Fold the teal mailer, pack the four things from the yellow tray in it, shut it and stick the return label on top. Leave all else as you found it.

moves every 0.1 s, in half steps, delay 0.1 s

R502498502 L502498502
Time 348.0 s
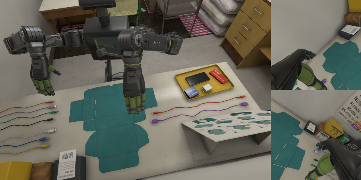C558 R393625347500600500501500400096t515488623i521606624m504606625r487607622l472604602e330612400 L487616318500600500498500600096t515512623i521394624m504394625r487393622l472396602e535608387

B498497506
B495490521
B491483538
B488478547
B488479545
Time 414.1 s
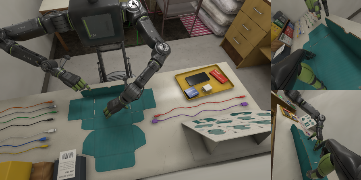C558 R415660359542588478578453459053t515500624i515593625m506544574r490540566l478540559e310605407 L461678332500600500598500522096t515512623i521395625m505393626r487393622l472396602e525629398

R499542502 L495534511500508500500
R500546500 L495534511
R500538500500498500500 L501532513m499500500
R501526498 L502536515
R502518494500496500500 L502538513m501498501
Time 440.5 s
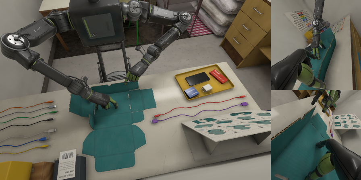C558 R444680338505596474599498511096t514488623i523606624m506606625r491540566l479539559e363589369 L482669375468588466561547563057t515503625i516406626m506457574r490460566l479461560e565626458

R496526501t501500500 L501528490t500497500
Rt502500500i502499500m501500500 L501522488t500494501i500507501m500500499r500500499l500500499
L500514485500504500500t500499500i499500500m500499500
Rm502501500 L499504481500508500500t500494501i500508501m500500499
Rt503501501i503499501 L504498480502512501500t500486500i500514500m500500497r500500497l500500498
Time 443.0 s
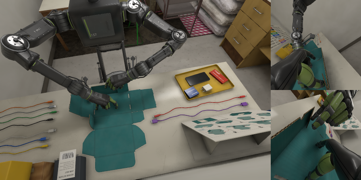C558 R445680338506596474599497511096t515486623i524605625m506606625r491540566l479539559e362590368 L456667365461591491589540520051t514498625i515407625m506457574r490460566l479461560e551630422

Ri502487503 Lt502499500
Rt503506502 L501500498t502500500
L501502496t502501500
Rt503507502 L501502496
hold
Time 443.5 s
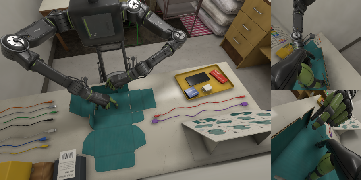C558 R445680338506596474599497511096t515486622i524605625m506606625r491540566l479539559e362590368 L456667365461591491589541520051t516498625i515407625m506457574r490460566l479461560e551630422

Lt501502500
Rt504508503
hold
Rt504509503 Lt500502500
L517492492499502502500
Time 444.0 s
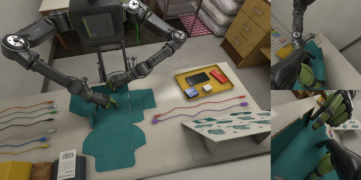C558 R445680338506596474599497511096t515487623i524605624m506606625r491540566l479539559e362590368 L456667365461591491589541520052t516499625i515407625m506457574r490460566l479461560e551630422

L550478477498506508500
L577478476497504510500t500498500i500504501
Rt504509503 L583496492499494504500t500489501i501512501m500500499r500500498l500499499
L564514522502486501500t500479500i501522500m500500497r500500497l501500497e535488560
L530518554502480499500t499500499i500500498m500500501r500500501l501500500
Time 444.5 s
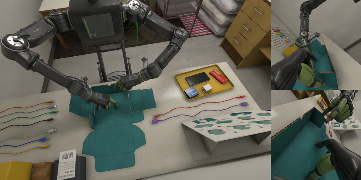C558 R445680338506596474599497511096t515487623i524605624m506606625r491540566l479539559e362590369 L473665363457589489587545522038t515491625i515419626m506456573r490460564l479461558e557630432

Rt503509503 L496514572501478498500t500504497i500493496r500500502l500500501
L468508570501480498500t500499499i500498500m500500501r500500501l500500501
L453504541500484500500t501480498i501518499m500500497r500500497l500499498
Rt503509503 L450498492t500502498i500498499m501500500r500500501l500500501
L458496457500496500500t500501501i500499499m501500500r500500501l501500500
